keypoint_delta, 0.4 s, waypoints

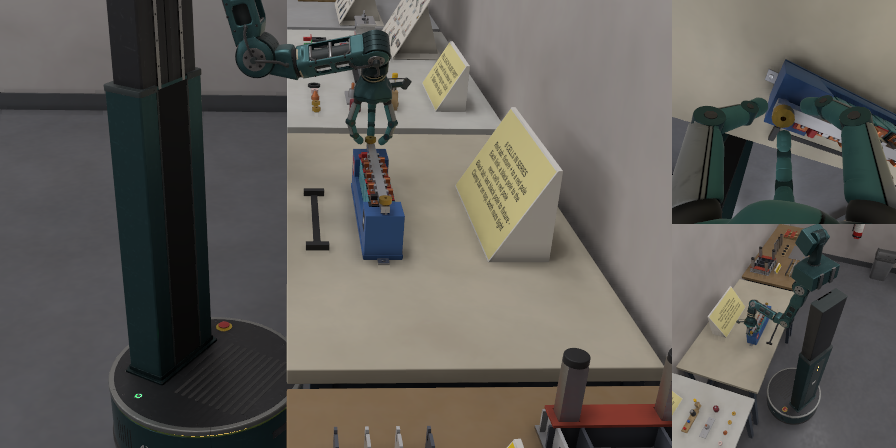R 103 716 1947, 0 100 0, -4 0 -100, 42, tips 0 -29 152, 26 15 153, -25 15 152. Base. Camera 856, 1 44 90, 100 -3 0

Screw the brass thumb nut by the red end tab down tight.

R500499500495501490505501510t500505500i496497500m504498500 B500500500
